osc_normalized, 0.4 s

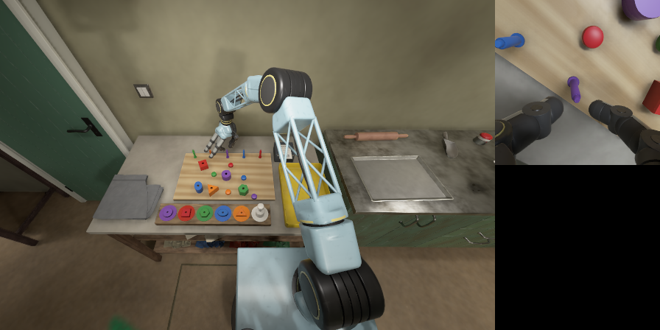R 804 326 111, -6 7 -100, -60 80 9, 27, tips 0 -28 176, 30 124 158, 0 23 177, -30 122 160. Base. Camera 16 203 924, 62 0 -78, 0 -100 0

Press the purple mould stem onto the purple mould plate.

[-0.011, 0.004, -0.166, 0.000, 0.000, 0.000, 0.77, 0.000, 0.016, -0.002, 0.000, 0.003, -0.008, 0.000, -0.011, 0.008, 0.000, 0.001, 0.004, 0.000, 0.000, 0.000]
